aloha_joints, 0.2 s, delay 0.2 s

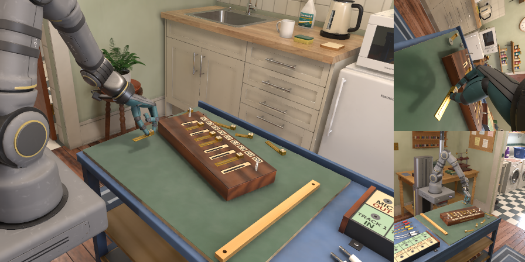R joints -21 14 11 131 102 -41 -88, 425 86 74, -1 -40 -92, 100 -7 2, 5, tips 12 27 105, 13 52 105, 6 37 56. Torso joints 567. Base. Camera -71 -576 540, 63 60 -49, 71 -70 5
[-0.358, 0.253, 0.186, 2.280, 1.774, -0.719, -1.535, 0.06, 0.012, 0.027, 0.105, 0.013, 0.052, 0.105, 0.006, 0.037, 0.056, 0.567, 0.000, 0.000, 0.000]

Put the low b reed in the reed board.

[-0.241, 0.472, 0.087, 1.926, 1.749, -0.727, -1.765, 0.00, 0.013, 0.035, 0.103, 0.014, 0.044, 0.103, 0.006, 0.037, 0.056, 0.567, 0.000, 0.000, 0.000]
